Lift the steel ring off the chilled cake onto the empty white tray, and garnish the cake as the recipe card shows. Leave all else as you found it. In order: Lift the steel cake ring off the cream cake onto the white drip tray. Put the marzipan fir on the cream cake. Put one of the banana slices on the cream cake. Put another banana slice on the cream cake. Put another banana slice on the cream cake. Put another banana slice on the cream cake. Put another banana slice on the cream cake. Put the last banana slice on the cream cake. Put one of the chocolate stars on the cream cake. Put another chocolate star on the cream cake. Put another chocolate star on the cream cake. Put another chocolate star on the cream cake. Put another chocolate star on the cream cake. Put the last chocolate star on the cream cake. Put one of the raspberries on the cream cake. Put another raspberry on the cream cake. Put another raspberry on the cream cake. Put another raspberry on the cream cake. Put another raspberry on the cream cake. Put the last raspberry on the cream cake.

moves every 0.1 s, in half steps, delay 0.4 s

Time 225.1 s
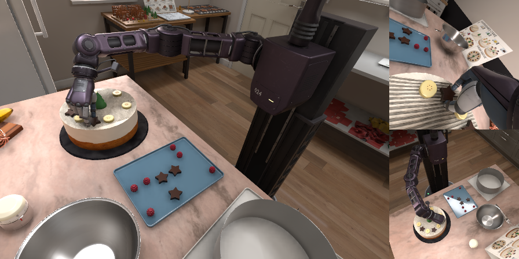C541 R430607371500600496500496400015t512521605i513560605m505537556r492535550l482534545e482566433

Rl501500501
Rr500499502l501499502
Rm500500501
R503488500e501486499
R503466500
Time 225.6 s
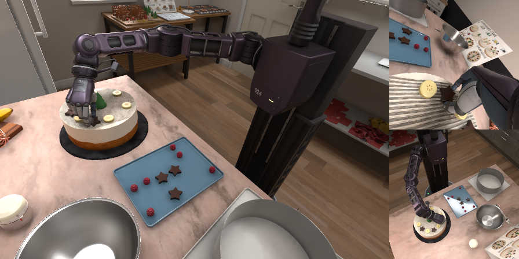C541 R430607371500600496500496400017t512519605i513560605m505537562r492535554l482534548e482566433

R511440494501504499500
R525418485501510499500
R548424471501518501500
R571456455501528501500
R592488442500536500500e506454545
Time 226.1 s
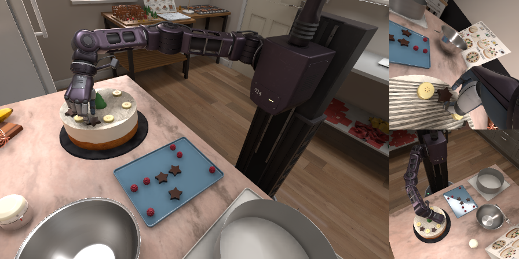C541 R430603371500600496500496400017t512519605i513560605m505536562r492534556l482533550e482563433

R605506435499540499500e512446522
R612518430499542499500
R614532429499544499500
R611546432499544499500
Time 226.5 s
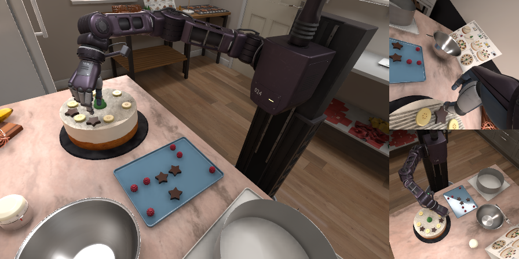C541 R440591364499600498485498401017t512519605i513560605m505536562r492534556l482533550e482554439

R605558435499542499500
R601564436500540500500t500499500i500501500
R599568438500540500500
R597568438500540500500e521534401
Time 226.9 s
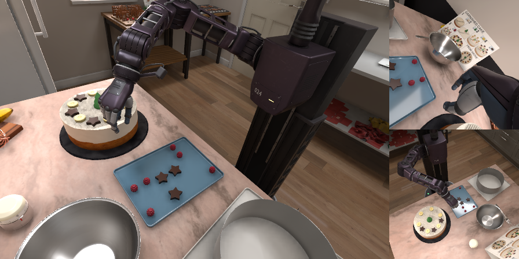C541 R461596351498600498457497410017t512519605i513560605m505536562r492534556l482533550e485543439

R597570438499540499500e518564401
R588562444497536500500e527560406
R557538464499524501500e523536439
R525512485e512514473
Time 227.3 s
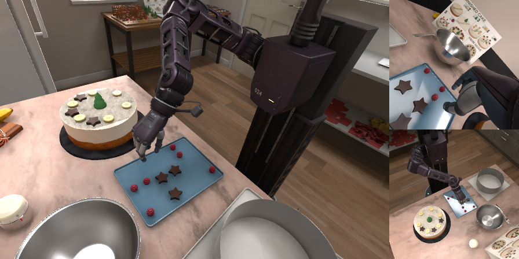C541 R481609339498600499435498424018t512518605i513561605m505536562r492534556l482533550e491538422

Re501500499
hold
hold
R504512499
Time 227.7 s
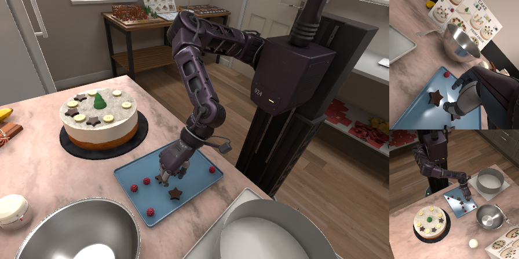C541 R495619329497600499421497439019t512518605i513561605m505536562r492534556l482533550e496548405

R507532493499498499500
R507546493e491550492
R504548496e489554497
R501538499
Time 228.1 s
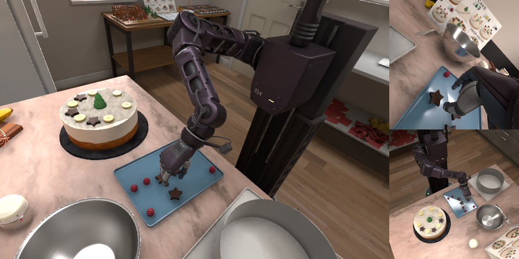C541 R495619330497600499421497439019t512518605i513561605m505536562r492534556l482533550e496548404

R503524500t501502500i500499500
R503512500t501506500i500495500
hold
Rt500505500i500495500
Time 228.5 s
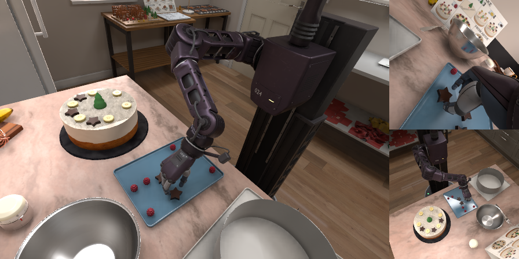C541 R496628328498600498421497439019t512518605i513561605m505536562r492534556l482533550e495556403

Rt500504500i500495500
R503498500t500502499i500497499
Rt500504498i501495498m500500498r500500498l500500499
Rt500505498m500500497l500500498
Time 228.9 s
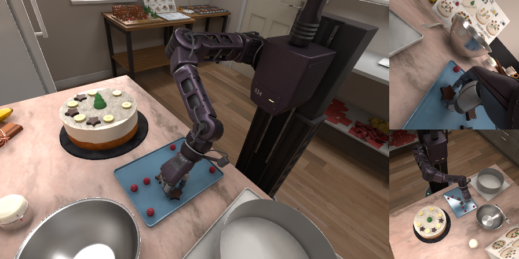C541 R496630328498600498421497439012t513523605i513558605m505536562r492534556l482533550e495559403

Rt500507499i500494499r500500497
Ri500494499m500500497l501500498
Rr500500498
Rm500500497r500500498l500501498
R501496501r500501498
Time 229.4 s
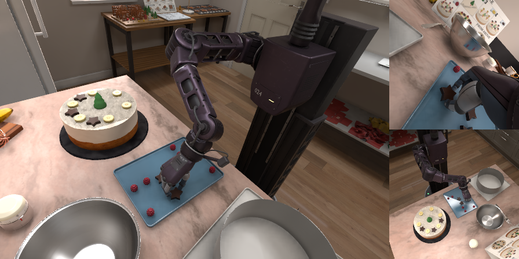C541 R496630328498600498421497439011t513523604i513556605m505537561r492534554l482533549e495559403

R503484500
R500464503499502501500
R492430514499506501500
R479406530500508500500e492434540
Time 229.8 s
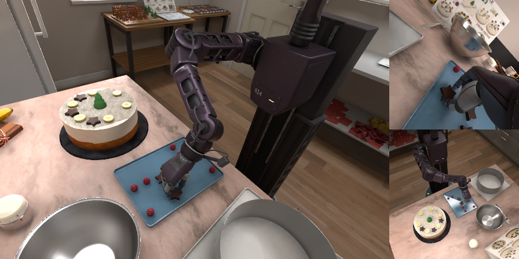C541 R496630328498600498421497439010t513524605i512556605m506537558r492533552l482533546e495559403

R458406554500512500500
R442422572500512500500
R432432582500514500500
R432434584500514500500e482462591
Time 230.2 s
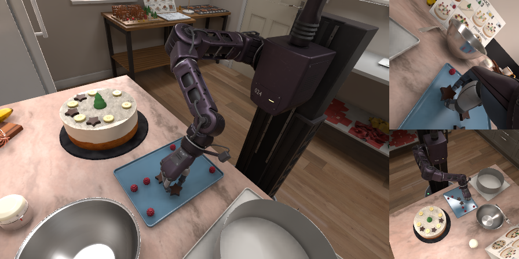C541 R495624329497600497420496440010t513524605i512556605m506537556r492534551l482534546e494555405

R433434583501514501500e489464589
R432436584501514501500e493468591
R432444584501514499500e494480586
R429454587501514499500e497488586
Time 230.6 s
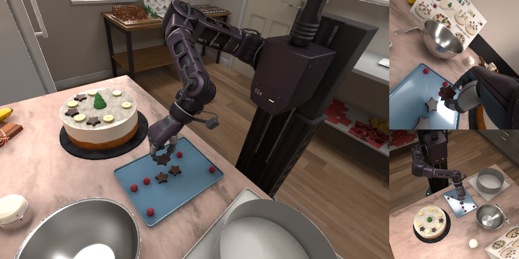C541 R484607342497600497415496447010t513524605i512556605m506537556r492534551l482534545e490544420

R424468590501516501500e497500583
R422480595501516501500e498508582
R422490595500518500500e500514575
R429496587500516500500e501516565
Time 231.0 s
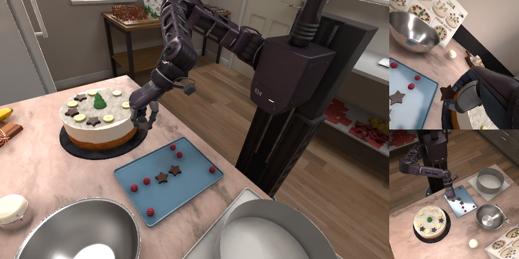C541 R470595359497600498411496455010t513524605i512556605m506537556r492534551l482534545e488538438

R456498554
R483498520501504501500
hold
hold
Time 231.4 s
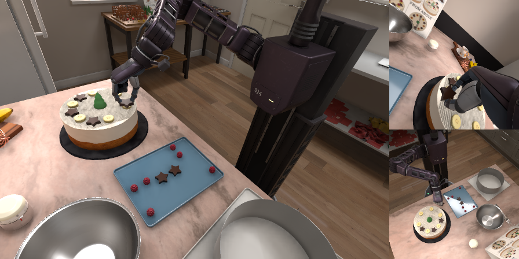C541 R454590378497600498406496465010t513524605i512556605m506537556r492534551l482534546e487539454

R504504499
R503528497
R503554494
R503570494
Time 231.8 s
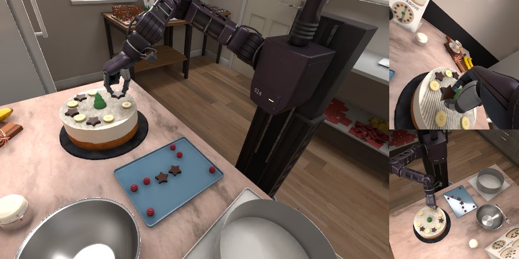C541 R448590385497600499405496470010t513524605i512556605m506537556r492534551l482534546e487540459

R503570497
R503552500
R503532500t501505499i501495499r500501499e497510497
R503514500t500502500i500498500r500500499
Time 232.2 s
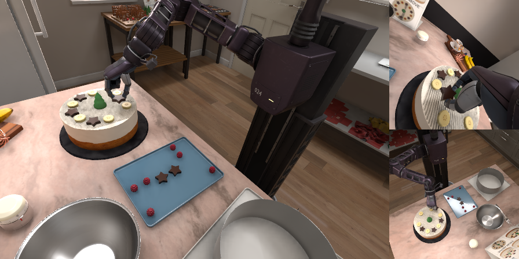C541 R448595384497600499405496470010t513524605i512556605m506537556r492534551l482534546e486543459

Rt500499500i500501500r500499500
Rt500497500i500503500r500500501
R503498500t500496500i500504500
hold
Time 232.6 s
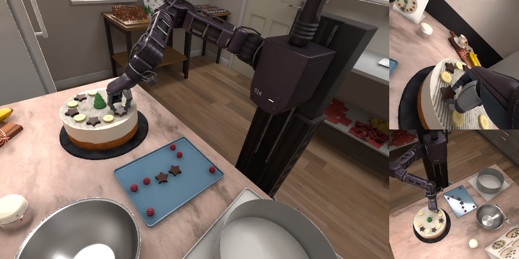C541 R448606384497600499405496470010t513524605i512556605m506537556r492535550l482534545e485547458

Rt500497500i500501500m500500503r500500502l500500501
Rm500500504l500500502
Rt500499500m500500504l500500502
Rr500500502
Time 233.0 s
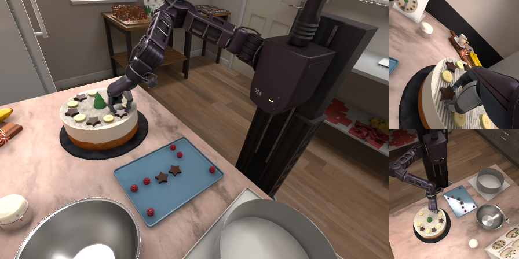C541 R448607384497600499405496470014t513521605i512559605m505537556r492535551l482534545e485547457

Rm500500502l500500501
Rr500500502l500500501
Rl500500501
Rl500500501
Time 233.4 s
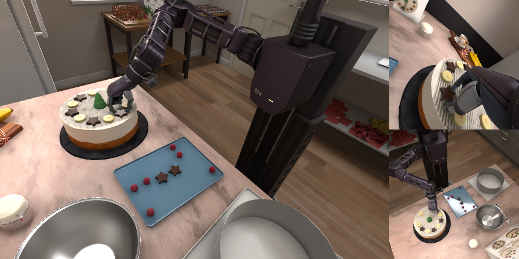C541 R448607384497600499405496470018t512518605i512560605m506536560r492535553l482534547e485547458

R503490500r500499501
R503472500m500500501l501499501
R506446494500496500500
R514420486500490500500
R528422468500476500500
R544450448500458500500e507476487
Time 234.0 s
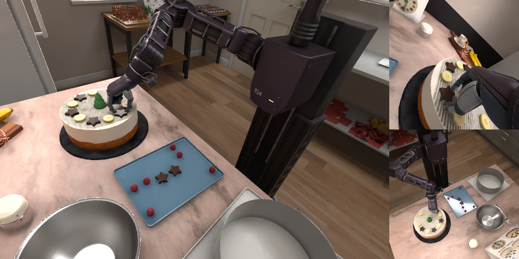C541 R448606384496600499405496470018t512518605i512560605m506536562r492534555l482534549e485547458

R556484434501446501500
R561498428500442500500
R563512427501440499500
R563522427500440500500
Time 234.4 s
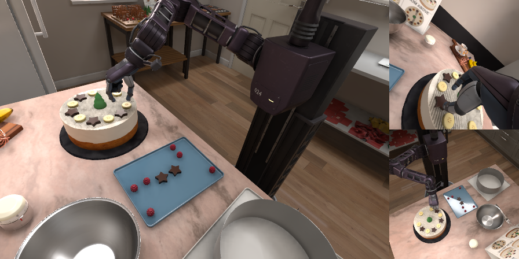C541 R452592380497600498409496459018t512518605i512560605m506536562r492534556l482533550e486542458

R563540430500440500500e489522459
R564554428499440499500e488530455
R561568428499442499500i500501500e488540446
R561578428499442499500
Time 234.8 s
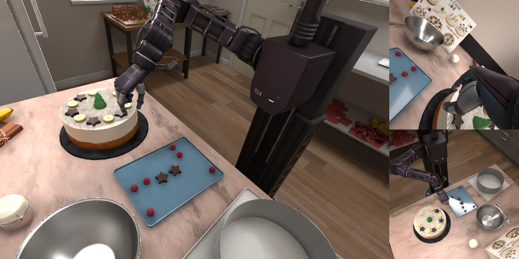C541 R462592368497600498428497430018t512518605i512560605m506536562r492534556l482533550e486542453

R561584428500442500500t500499500
R561584428500442500500
R549566444500454500500
R528536471499474501500
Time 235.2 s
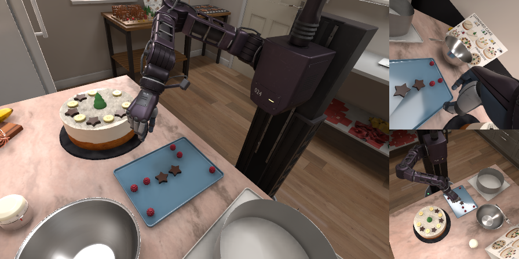C541 R475604352499600497467497406018t512518605i512561605m506536562r492534556l482533550e484547443

hold
hold
hold
R507518498
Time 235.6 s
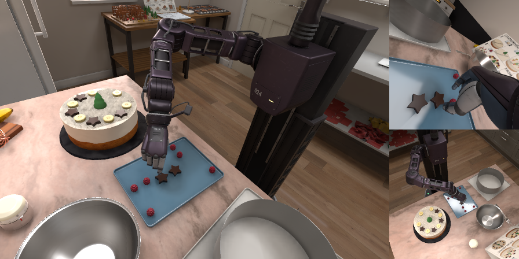C541 R486619340500600498501498400019t512517605i513561605m506536563r492534556l482533550e483560430

R514538500e500512494
R514550500e500518494
R508544500e500520494
R503532500e500516497
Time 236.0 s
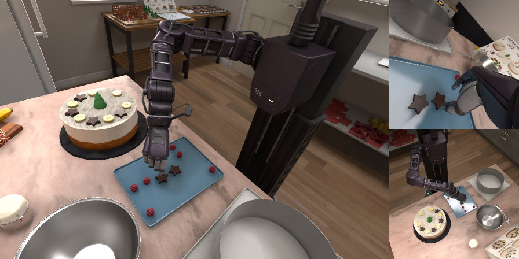C541 R486619340500600497503497400019t512517605i513561605m506536563r492534556l482533550e483561429

R503520500t500506500i500495500
R503508500499500499500
Rt500506500i500494500
Rt500505500i500494500
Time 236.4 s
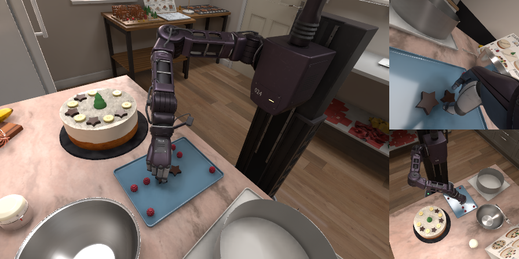C541 R488628340500600497503497400019t512517605i513561605m506536563r492534556l482533550e483564428

Rt500501499i500498499
Rt501506498i501494498m500500499r500500499
Rt501507498i501494498m500500497r500500497l500500498
hold
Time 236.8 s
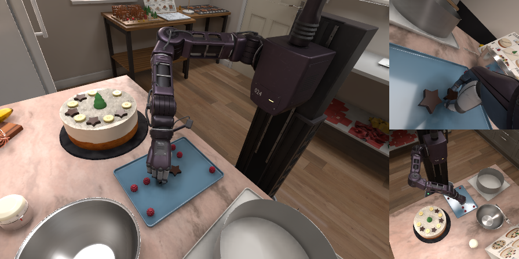C541 R488630340501600496503496400011t512523605i512557606m506536563r492534556l482533550e483566428

Rm500500497r500500497l500500498
Rm500500497l500500498
Rr500500498
hold
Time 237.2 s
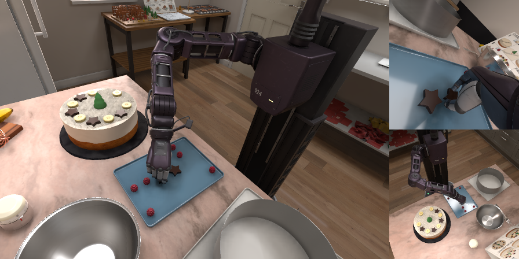C541 R488630340501600496503496400010t513523604i513555605m506536561r492534554l482533549e483566428

R503490500m500501498r500501499l500501499
R503476500501502501500
R497446506501506501500
R492412517501512501500r499501499
R479396538500516500500e499436550
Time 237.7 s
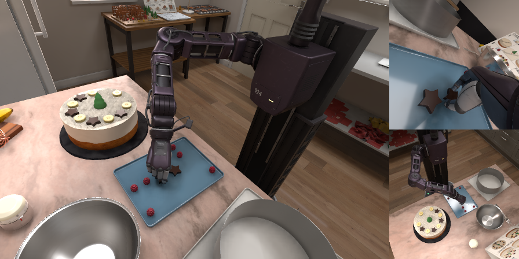C541 R488630340501600496503496400010t513523604i513555605m506536557r492533551l482533546e483566428

R464400563500520500500e501436571
R453410580500522500500
R449416584500522500500
R449424587500522500500
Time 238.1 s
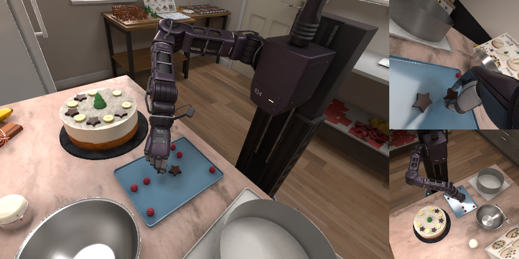C541 R486618342500600497497497400011t513523604i513555605m506537556r492535550l482534546e483560431

R445432591501526501500
R442448597503528500500e518484587
R436462603501530499500e521492587
R435478607500530500500
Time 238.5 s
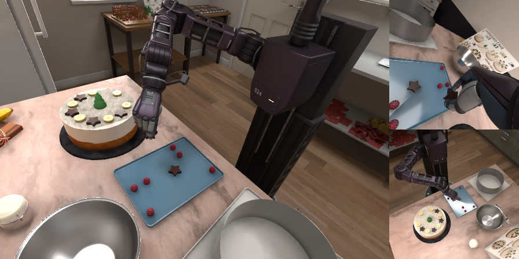C541 R476600358499600496482496402011t513523604i513555605m506537556r491535550l482534545e483550447

R434490608501532501500
R434496608501532501500
R432498610501534501500
R448498588500526500500e523512553
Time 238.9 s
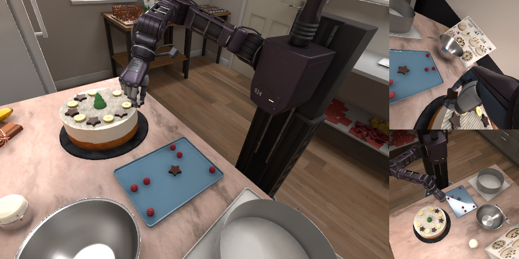C541 R464590378499600497463496407011t513523604i513555605m506537556r491535550l482534545e486547464

R472498546500514500500e512502522
hold
hold
hold
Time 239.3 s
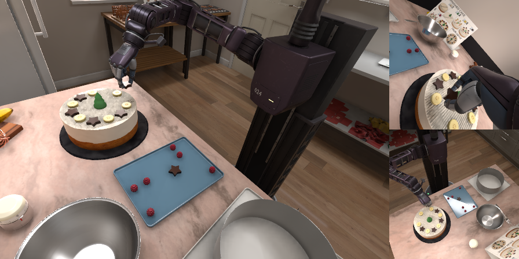C541 R450589400498600497444496417011t513523604i513555605m506537556r491535550l482534545e491551480

R503530500503500500500
R501558501
R500576500
R501570499
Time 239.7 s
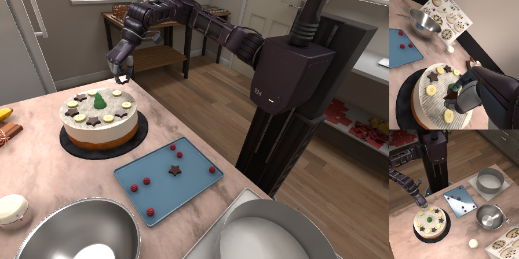C541 R448589403498600497441496419011t513523604i513555605m506537556r491535550l482534545e492551483

R504554499
R504534499t500505499i501496499
R503514500t500502500i500499500
Rt500499500i500501500
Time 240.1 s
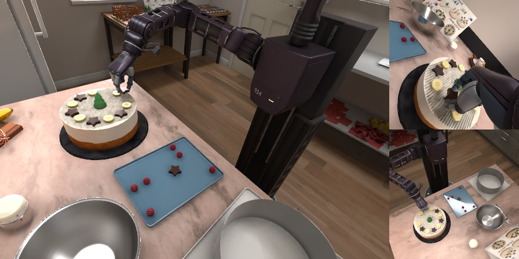C541 R447600403498600498441497419011t513523604i513555605m506537556r491535550l482534545e492554483

Rt500497500i500503500
Rt500496500i500503500
hold
Rm500499503r500500502l500500501
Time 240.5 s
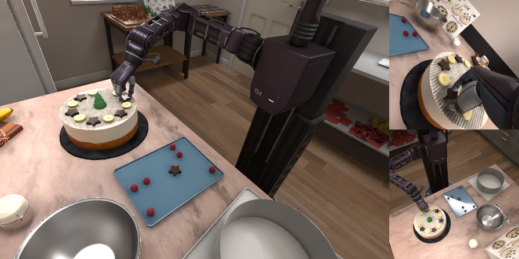C541 R448607403498600498441497419012t512523605i513556605m506537556r491535550l482534545e491557483

Ri500501500m500499504r500500503l500499503
Rm500500505
Rl501499502
Rm499500502r500500502l501500501
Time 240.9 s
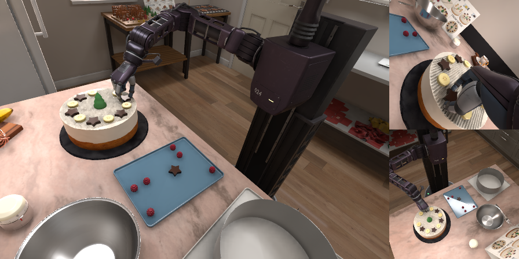C541 R448607403498600498441497419017t512519605i513559605m506537556r491535550l482534545e491557483

Rl501500502
Rm500500501
R501500499m500500501l500500501
R501488499r500499501
R501470499
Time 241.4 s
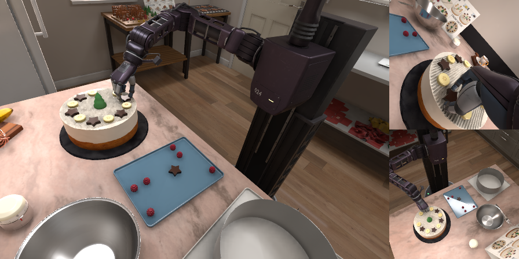C541 R448607403498600498441497419017t512519605i513560605m505537561r491535554l482533549e491557483

R508442491500496500500
R518420481500492500500e504468496
R538424458500480500500e497466480
R561456428500466500500e488472463
R578486408500454500500e481482451
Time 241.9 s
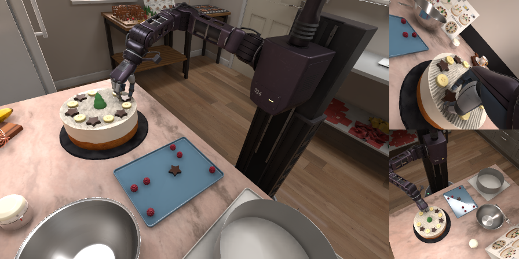C541 R447604403498600498441497419017t512519605i513560605m505536562r491534555l482533550e491557483

R583502400500450500500e478488442
R583512400499450499500e476496435
R583526403499452499500e476502427
R581540405497454500500e476514424
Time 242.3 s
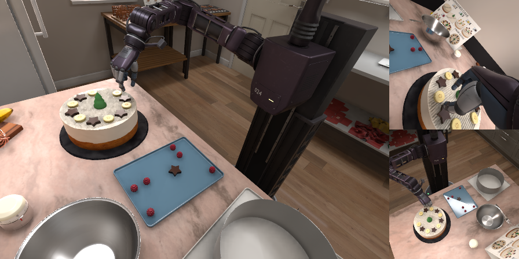C541 R454591396498600498452497412017t512519605i513560605m505536562r491534555l482533550e490551479

R576556410497456500500e478522420
R571568416500458500500t501499500i500501500
R567576420500460500500
R567582420500462500500t500499500
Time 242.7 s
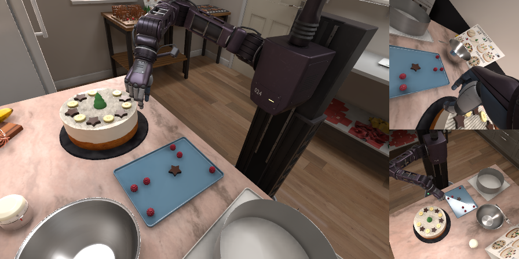C541 R470594376499600497484497401017t512519605i513560605m505536562r491534555l482533550e486549466

R567580423499462499500
R554564438499470501500e500544428
R531534466499484501500e502520463
Re501502490
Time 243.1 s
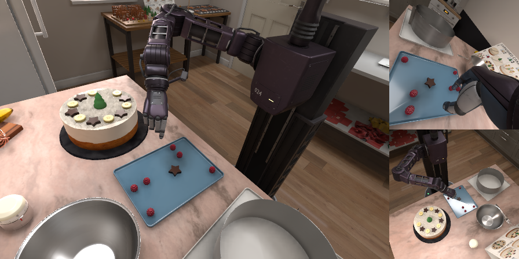C541 R485607359500600497514497401018t513518605i513561605m505536562r491534555l482533550e482555449

hold
hold
R503498500500500500500
hold
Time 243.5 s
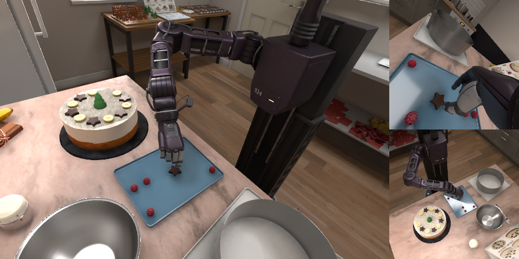C541 R495619347501600497533497406019t513518605i513561605m505536562r491534555l482533550e482563435

R507510501
R513530504
R514546505
R509548503
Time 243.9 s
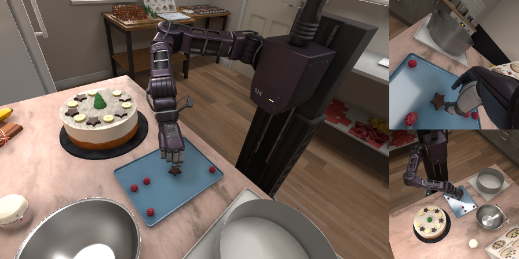C541 R495619347501600497533496406019t513518605i513561605m505536562r491534555l482533550e482563435

R506538500
R504526499
R503514500500500500500t500506500i500495500
hold
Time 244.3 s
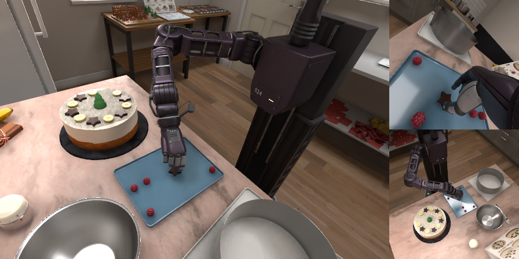C541 R497625348501600497533496406019t513518605i513561605m505536562r491534555l482533550e482565435

Rt500506500i500495500
Rt500505500i500495500
Rt500501499i500498499
Rt500505498i500494498m500500499r500500499l500500499
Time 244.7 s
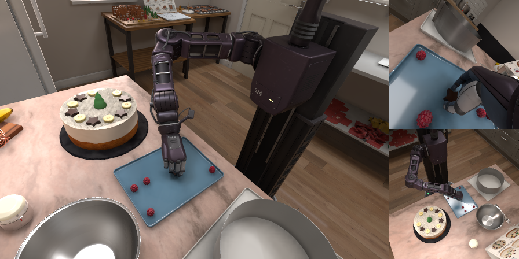C541 R497630348501600497533496406015t513520605i513559605m505536562r491534555l482533550e482569434

Rt501506498i501494498m500500497r500500497l501500498
hold
Rm500500497r500500498l501500498
Rt500506499m500500497r500500498l500500498
Rr500500498l500500498
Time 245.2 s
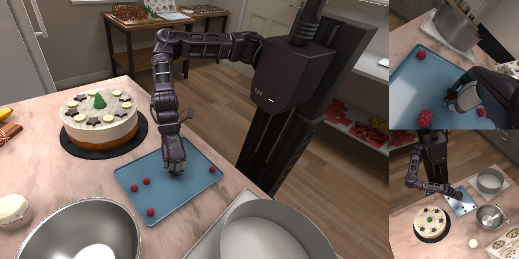C541 R497630348501600497533496406011t513523604i513556605m505536562r491534555l482533550e482569434

R503496500
R503482500m500500498r500501498l500501499e501484499
R500460500500504500500e500468506
R489426511500512500500e500448523
